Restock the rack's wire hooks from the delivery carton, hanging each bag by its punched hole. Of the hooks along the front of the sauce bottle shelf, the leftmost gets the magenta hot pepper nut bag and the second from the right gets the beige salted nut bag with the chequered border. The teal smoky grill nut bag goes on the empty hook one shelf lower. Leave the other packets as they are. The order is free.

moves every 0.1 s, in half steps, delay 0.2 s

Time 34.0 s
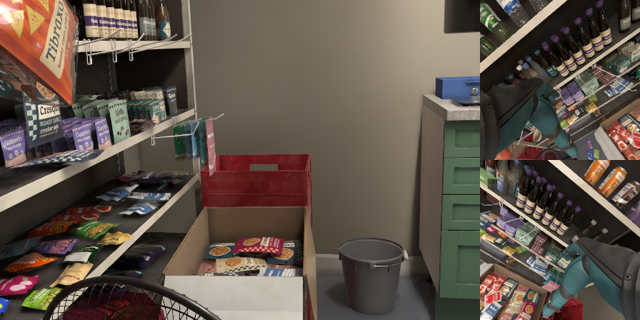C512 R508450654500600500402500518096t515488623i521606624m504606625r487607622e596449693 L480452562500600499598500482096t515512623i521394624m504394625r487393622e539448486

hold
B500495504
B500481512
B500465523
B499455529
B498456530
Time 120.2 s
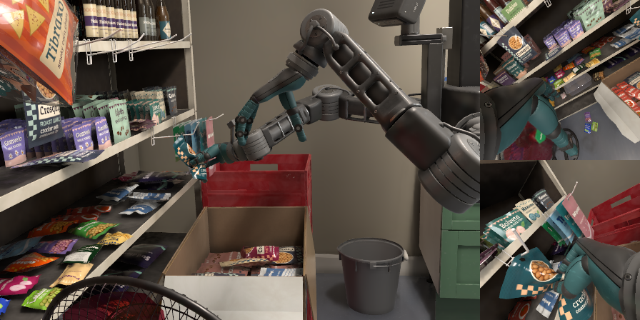C512 R457584652406534496498507600003t512526623i518543623m505545625r487547622e567547687 L512544511500600500600500492096t515512623i521394624m504394625r487393622e583552455

R504510500
hold
R502504499
hold
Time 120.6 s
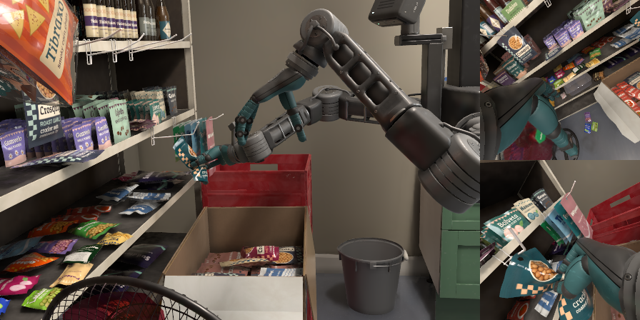C512 R458586652406534496498507600003t512526623i518543623m505545625r487547622e567548687 L512544511500600500600500492096t515512623i521394624m504394625r487393622e583552455

hold
hold
hold
hold
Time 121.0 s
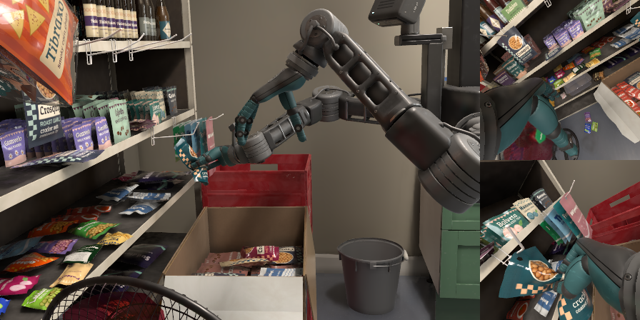C512 R458586652406534496498507600003t513526623i518543623m505545625r487547622e567548687 L512544511500600500600500492096t515512623i521394624m504394625r487393622e583552455

hold
hold
hold
hold
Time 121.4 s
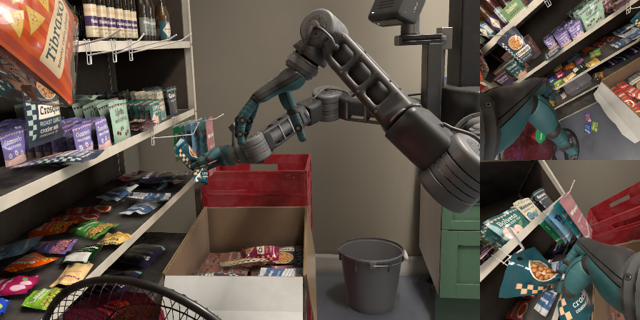C512 R458586652406534496498507600003t513526623i518543623m505545625r487547622e567548687 L512544511500600500600500492096t515512623i521394624m504394625r487393622e583552455

hold
hold
hold
hold
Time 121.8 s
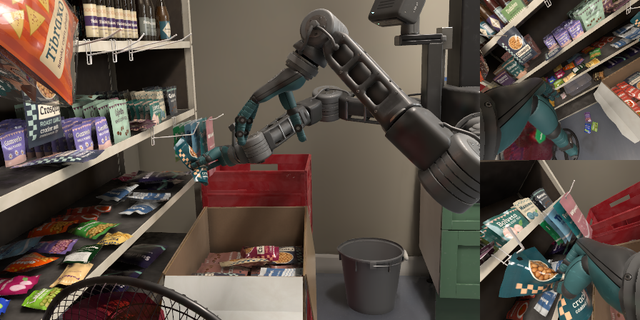C512 R458586652406534496498507600003t513526623i518543623m505545625r487547622e567548687 L512544511500600500600500492096t515512623i521394624m504394625r487393622e583552455

hold
hold
hold
hold
hold
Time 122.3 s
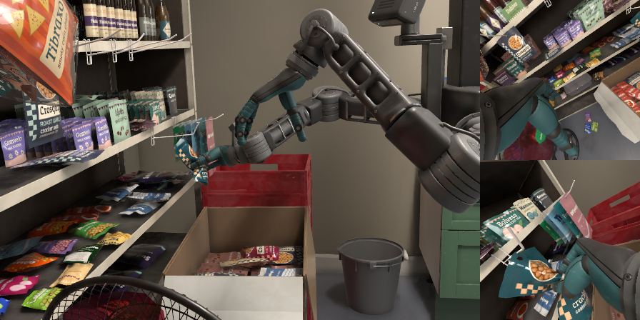C512 R458586652406534496498507600003t513526623i518543623m505545625r487547622e567548687 L512544511500600500600500492096t515512623i521394624m504394625r487393622e583552455

hold
hold
hold
hold
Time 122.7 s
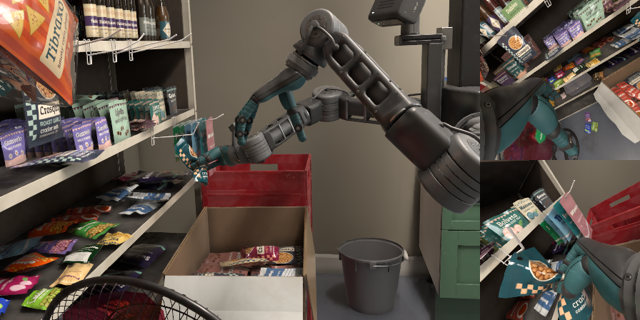C512 R458586652406534496498507600003t513526623i518543623m505545625r487547622e567548687 L512544511500600500600500492096t515512623i521394624m504394625r487393622e583552455

hold
hold
hold
hold
hold
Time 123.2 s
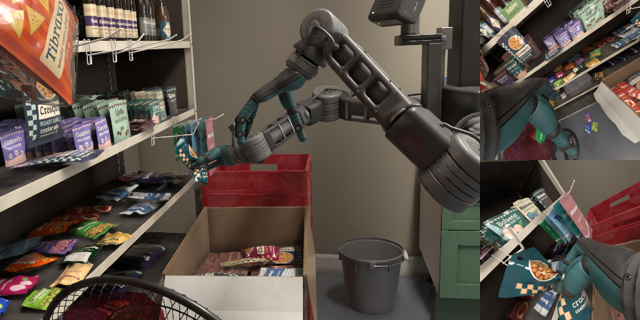C512 R458586652406534496498507600003t513526623i518543623m505545625r487547622e567548687 L512544511500600500600500492096t515512623i521394624m504394625r487393622e583552455

hold
hold
hold
hold
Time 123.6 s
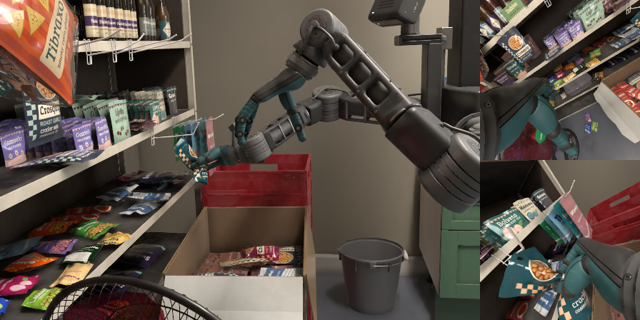C512 R458586652406534496498507600003t513526623i518543623m505545625r487547622e567548687 L512544511500600500600500492096t515512623i521394624m504394625r487393622e583552455

hold
hold
hold
R502496499
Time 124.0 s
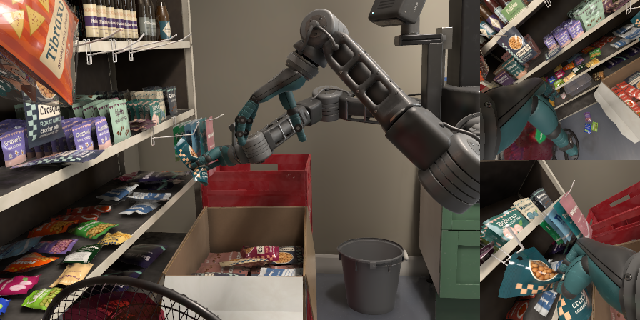C512 R458586652406534496498507600003t513526623i518543623m505545625r487547622e567548687 L512544511500600500600500492096t515512623i521394624m504394625r487393622e583552455

R503490501
R503488501
R504488502
R504488502
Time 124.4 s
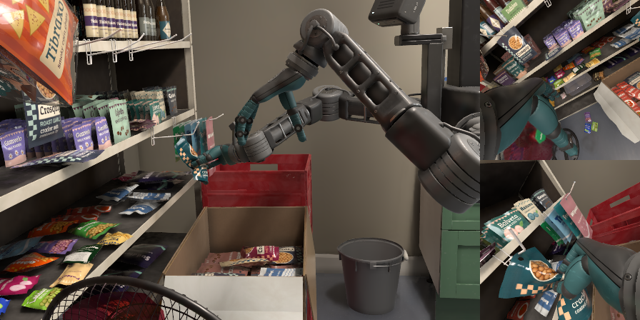C512 R459585652406534496498507600003t513526623i518543623m505545625r487547622e567547688 L512544511500600500600500492096t515512623i521394624m504394625r487393622e583552455

R505490504
R504492507
R505494509
R505494509
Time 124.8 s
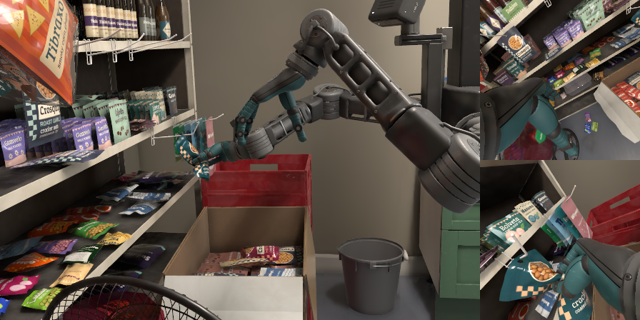C512 R460583653406534496498507600003t513526623i518543623m505545625r487547622e568546689 L512544511500600500600500492096t515512623i521394624m504394625r487393622e583552455

R505496509
R503498505
hold
hold
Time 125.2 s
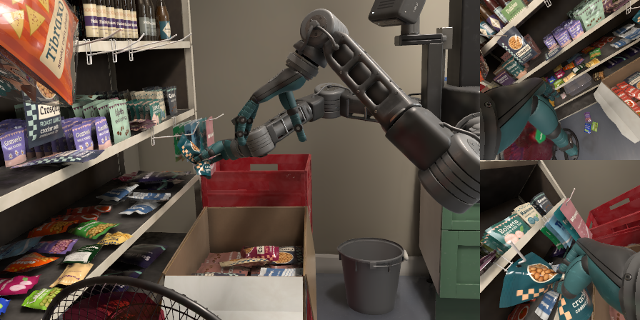C512 R461582655406534496498507600003t512526623i518543623m505545625r487547622e569546690 L512544511500600500600500492096t515512623i521394624m504394625r487393622e583552455

hold
hold
hold
hold
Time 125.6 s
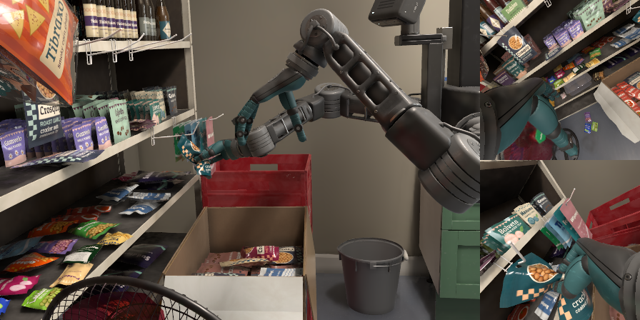C512 R461582654406534496498507600003t513526623i518543623m505545625r487547622e569546690 L512544511500600500600500492096t515512623i521394624m504394625r487393622e583552455

hold
hold
hold
hold
